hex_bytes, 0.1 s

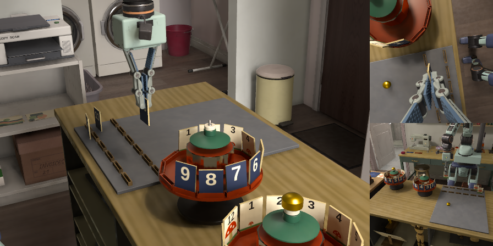R -100 385 1011, 0 100 0, -88 0 -48, 2. Base. Camera 582, -1 40 92, 100 3 0

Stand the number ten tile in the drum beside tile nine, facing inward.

92183F82F8037F880CFFF800800800
